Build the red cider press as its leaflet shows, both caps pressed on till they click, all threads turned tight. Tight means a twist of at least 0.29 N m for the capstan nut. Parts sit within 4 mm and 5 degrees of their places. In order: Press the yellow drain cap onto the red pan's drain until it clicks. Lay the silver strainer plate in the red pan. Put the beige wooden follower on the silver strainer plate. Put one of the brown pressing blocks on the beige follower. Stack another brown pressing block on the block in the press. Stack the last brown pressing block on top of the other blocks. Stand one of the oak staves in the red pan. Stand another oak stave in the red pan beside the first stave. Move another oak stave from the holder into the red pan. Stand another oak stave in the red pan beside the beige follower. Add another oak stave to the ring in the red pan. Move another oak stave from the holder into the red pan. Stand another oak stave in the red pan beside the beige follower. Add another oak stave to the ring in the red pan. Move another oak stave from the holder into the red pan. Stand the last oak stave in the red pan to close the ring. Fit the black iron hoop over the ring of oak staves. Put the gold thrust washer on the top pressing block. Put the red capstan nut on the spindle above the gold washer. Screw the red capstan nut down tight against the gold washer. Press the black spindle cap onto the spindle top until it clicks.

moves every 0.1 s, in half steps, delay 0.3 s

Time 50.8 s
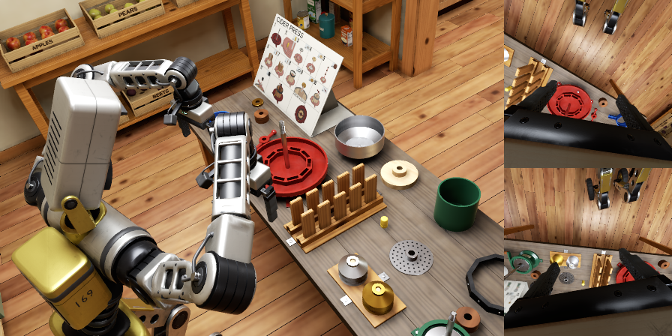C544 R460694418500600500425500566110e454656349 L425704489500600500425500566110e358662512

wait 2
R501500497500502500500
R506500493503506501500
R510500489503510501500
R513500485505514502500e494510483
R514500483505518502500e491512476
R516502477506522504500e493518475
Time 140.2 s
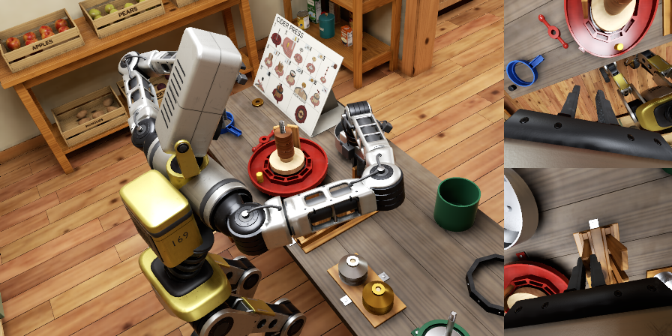C544 R529756498500600500548500412010e531695425 L432729537500600500492500400030e370689569

R475472527500468500500
R472488530500466500500
R470492531500464500500
R470494531500464500500
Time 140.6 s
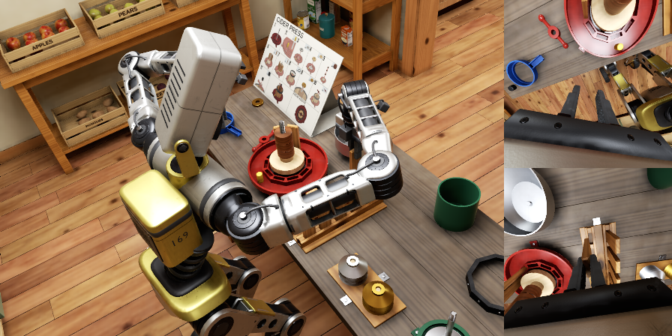C544 R526742500500600500558500418010e529689428 L432729537500600500492500400030e370689569

R472496530500466500500
R472496530500466500500
R472496530502464499500
R472496530502464499500
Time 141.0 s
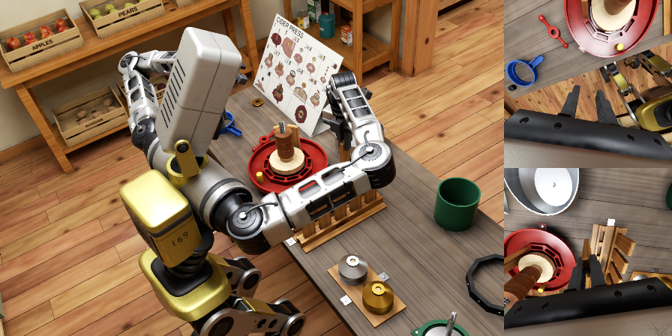C544 R520739507500600500578500437010e527688435 L432729537500600500492500400030e370689569

R472494530500464500500
R472494530500464500500
R470496531500466500500
R472496530500466500500
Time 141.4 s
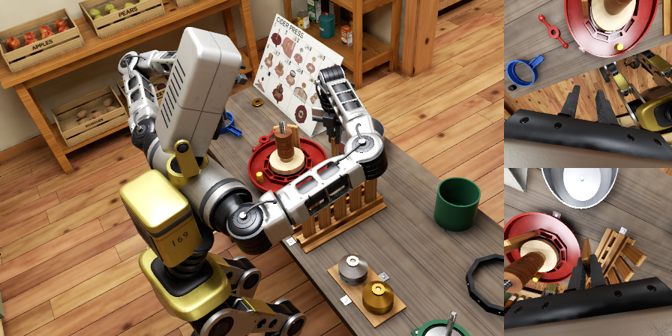C544 R514739514500600500592500460010e524688442 L432729537500600500492500400030e370689569

R472494530500464500500
R470494531500464500500
R470494531500466500500
R472496530500466500500
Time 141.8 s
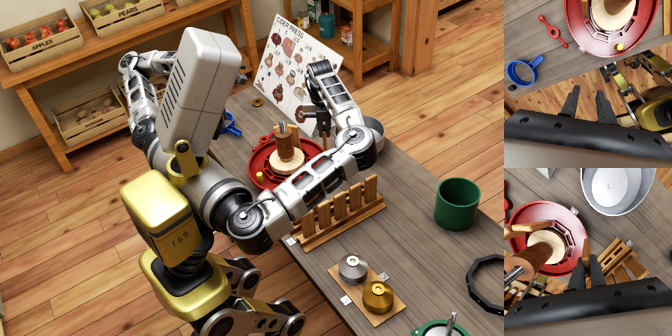C544 R507737521500600500599500487010e520688450 L432729537500600500492500400030e370689569

R472496530502464499500
R472496530503464501500
R472498530500466500500
R471510529500466500500
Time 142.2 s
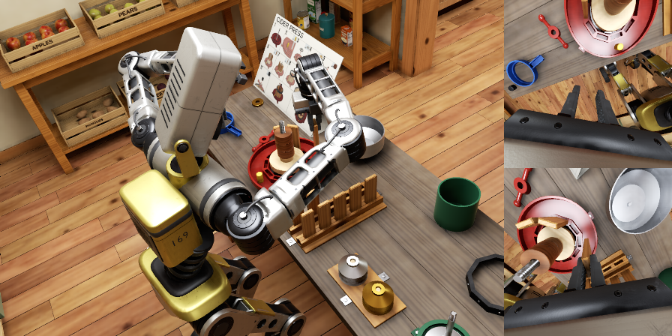C544 R501736527500600500599500514010e515688457 L432729537500600500492500400030e370689569

R473522528500468500500
R484536518500480500500
R494544507
R500530500
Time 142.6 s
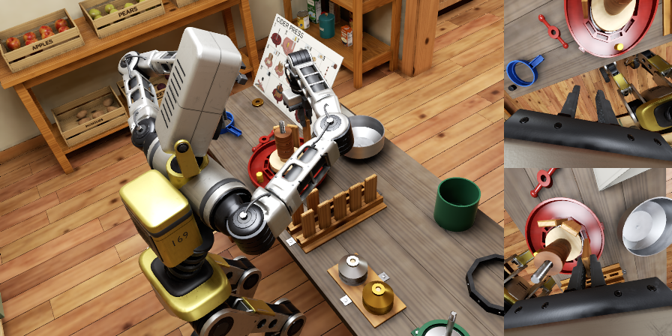C544 R494737534500600500592500540010e509689464 L432729537500600500492500400030e370689569

R501510497500500500500
hold
hold
hold
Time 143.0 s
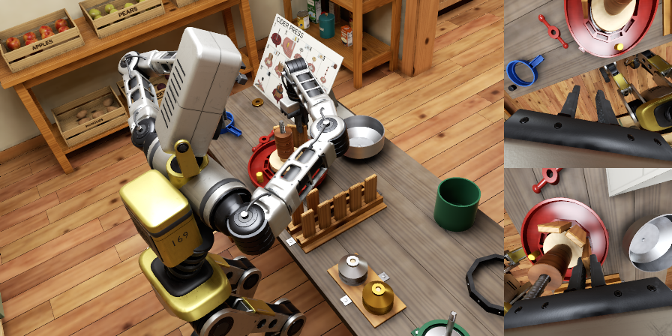C544 R492744536500600500588500548010e507693466 L432729537500600500492500400030e370689569

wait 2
R501514502
R502528504
R501534502
R500530500
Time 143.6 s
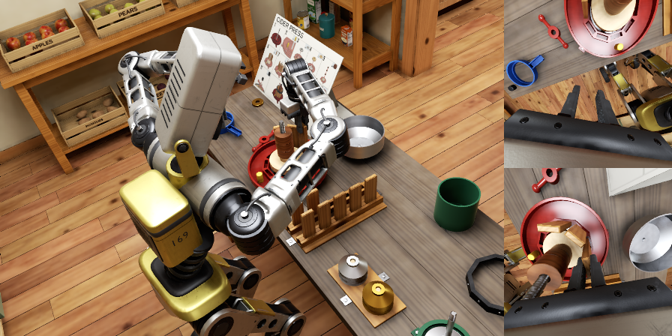C544 R492745536500600500588500548010e507693466 L432729537500600500492500400030e370689569

R500518500
R500506500
hold
hold
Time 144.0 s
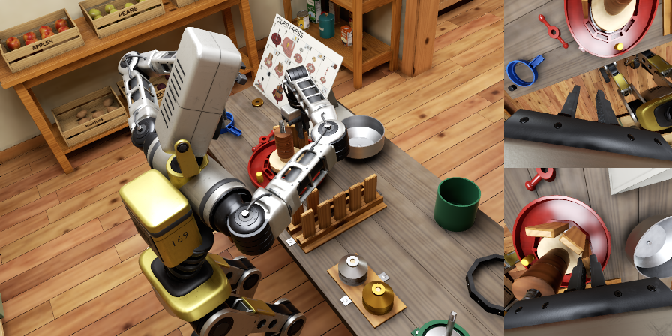C544 R492751537500600500587500548010e508696466 L432729537500600500492500400030e370689569

hold
R500502500500500500520
hold
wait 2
R500484500
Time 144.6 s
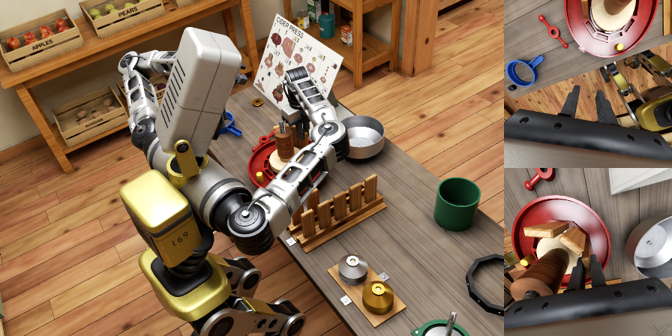C544 R492751537500600500588500548024e508696466 L432729537500600500492500400030e370689569

R500458500
R509442487500502500500
R526440462500508500500
R544450438500514500500 L512502488500498500500
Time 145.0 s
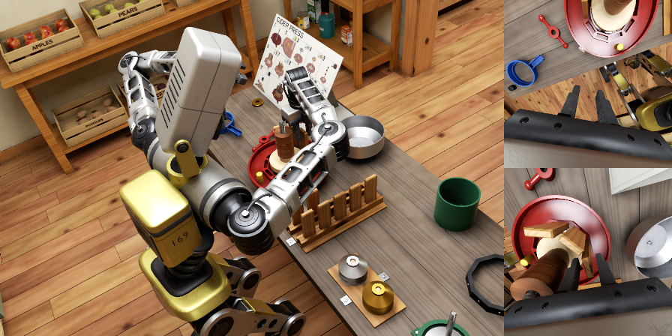C544 R492750537500600500588500548030e508696466 L432729537500600500492500400030e370689569

R555468422500516500500 L532508470500492500500
R558482414500516500500 L552514450500486500500
R559490414498518501500 L567518434500482500500e603464504
R559494414498518501500e542494413 L574520427500480500500e617462495
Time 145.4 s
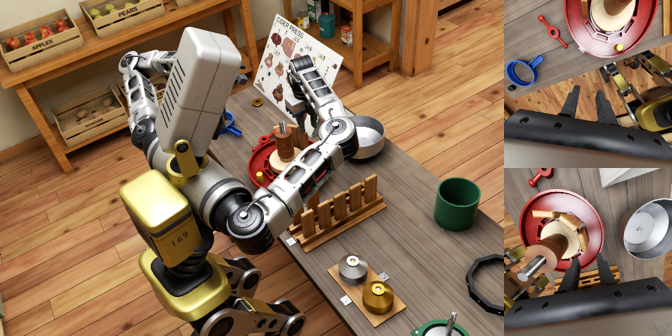C544 R498738529500600500590500543030e514689459 L433729536500600500492500400030e371689569

R559496414498518501500 L577518428499478498500e620468483
R558498414500518500500 L578520425499478498500
R558504414500518500500 L578520425499478498500
R559506414498518501500 L578520425499478498500
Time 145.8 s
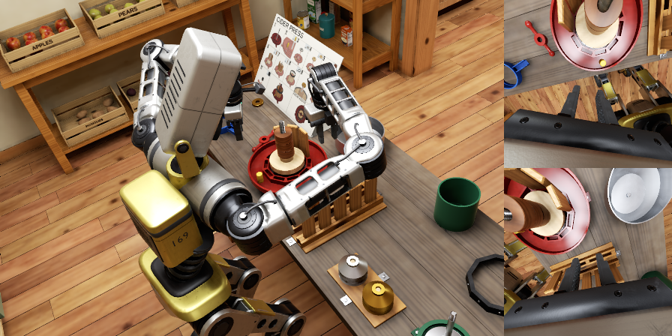C544 R511735510500600500595500531030e525688439 L447733523499600500505501400030e393682570

R559508414498518501500 L578520425499478498500
R560512415500518500500 L576520426500478500500
R558514416500518500500 L576520426500478500500
R558516416498516501500 L579520427499480498500e580498430
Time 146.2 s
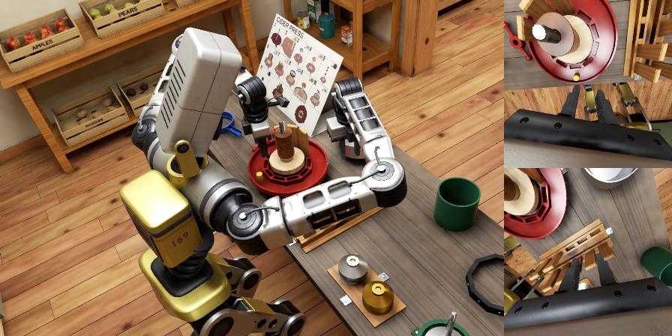C544 R524736491500600500599500517030e531689419 L464737506500600500522500402030e419678562

R558518416498516501500 L579520427499480498500
R558522416500518500500 L569516435499480498500
R558524416500518500500 L554514449499484498500
R557524417500518500500e481508438 L534508469499490498500
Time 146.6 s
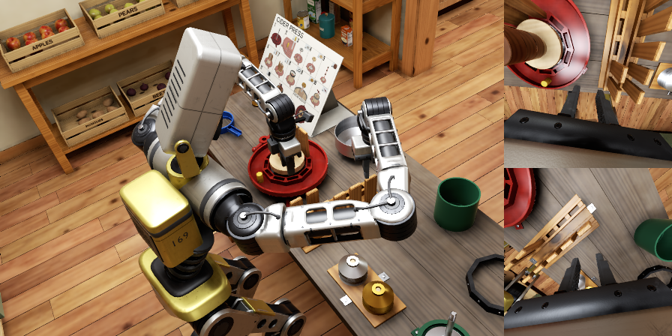C544 R537739472500600500600500504030e531693400 L481742490499600500538501407030e440677548

R557526419499518498500 L516504486
R551524428499514498500 L504500498
R538522443500510500500
R524514465500508500500
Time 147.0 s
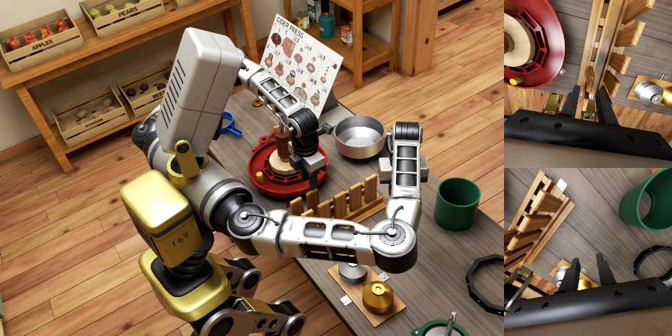C544 R550744453499600501599501490030e527696385 L493745478500600500548500412030e450679535

R510506484
hold
hold
hold
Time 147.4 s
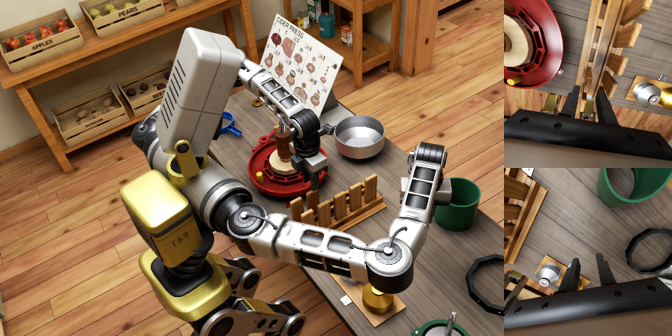C544 R559748440500600501598500481030e524698377 L493745478500600500549500413030e450679535

hold
R499498503
hold
hold
hold
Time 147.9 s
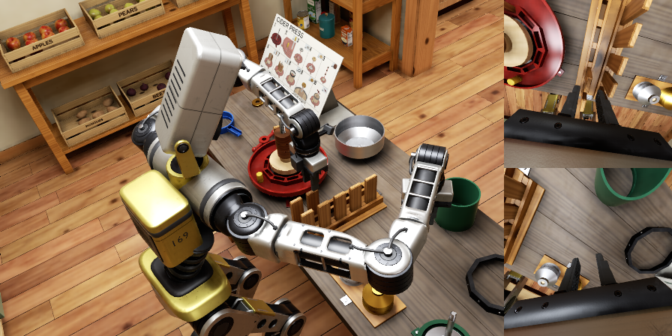C544 R559749440500600500598500481030e524698377 L493745478500600500548500413030e450679535

L500516500
L500534500
L499546498
L500550500
L500542500
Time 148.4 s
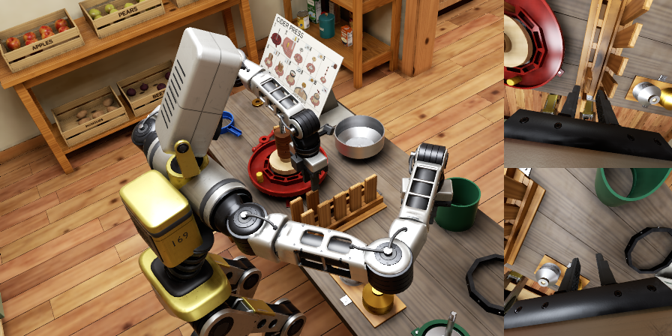C544 R559748440500600500598500481030e524698377 L494746478500600500549500413030e450680535

L500532500
L499518498
hold
hold
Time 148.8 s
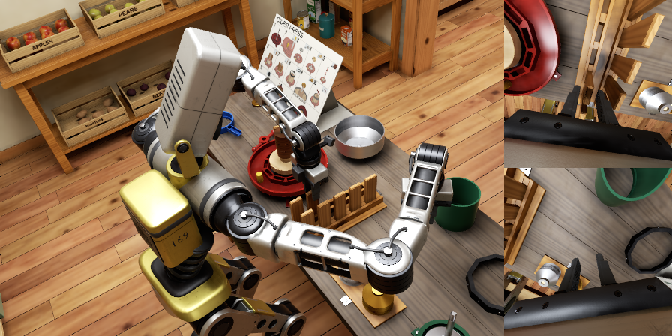C544 R559748440500600500598500481030e524698377 L494756478500600500549500413030e452685535

L500500500500500500470
hold
hold
hold
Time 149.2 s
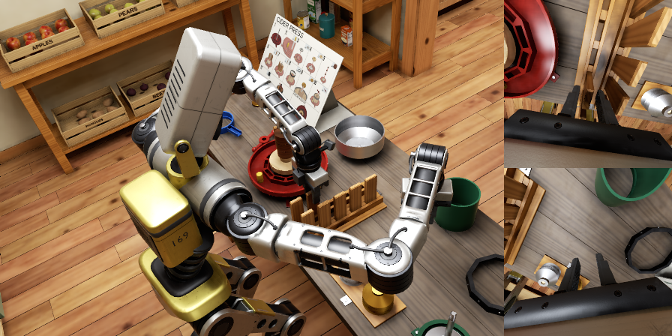C544 R559748440500600500598500481030e524698377 L493759478500600500548500413030e453686535

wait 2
L500474500
L501448502
R500500500 L502430508500496500500
L503426516500490500500
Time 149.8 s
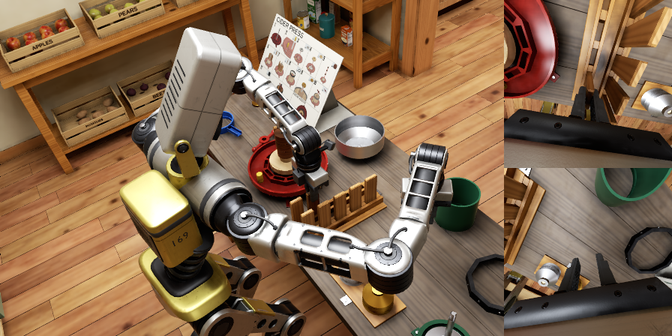C544 R559748440500600500598500481030e524698377 L493759478500600500548500413010e453686535

L505448531500478500500
L509478544501470502500
L511496552501466502500
L510502550500466500500
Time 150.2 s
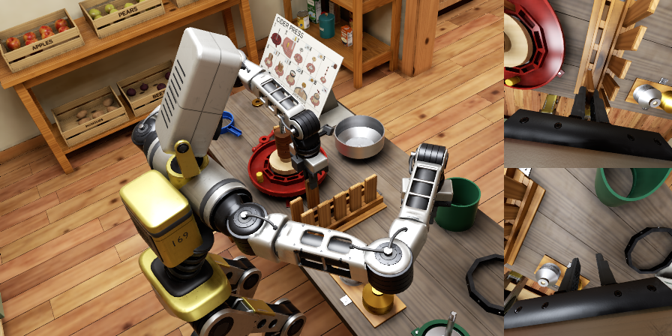C544 R559748440500600500598500481030e524698377 L494745480500600500552500414010e450679536

L510502550500466500500
L510504550500466500500
L510504550502466499500
L510504550502468499500
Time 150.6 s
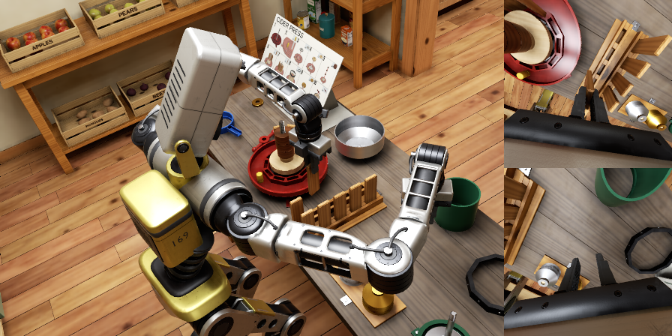C544 R559748440500600500598500481030e524698377 L496742490500600500571500430010e446678541

L510504550500468500500
L510504550500466500500
L509504553500466500500
L505504555500466500500
